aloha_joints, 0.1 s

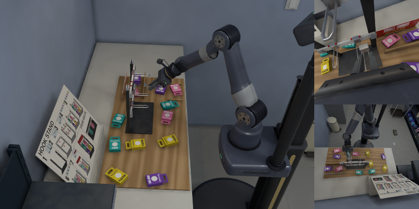R joints 44 38 94 72 31 77, 533 -299 169, 72 -1 -69, 0 -100 1, 18. Torso joints 554. Base. Camera 498 1147 1277, 0 -76 -65, -100 -2 3
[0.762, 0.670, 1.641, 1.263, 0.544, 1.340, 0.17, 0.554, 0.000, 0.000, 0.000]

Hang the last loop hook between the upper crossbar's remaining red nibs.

[0.671, 0.513, 1.715, 1.106, 0.513, 1.583, 0.00, 0.554, 0.000, 0.000, 0.000]
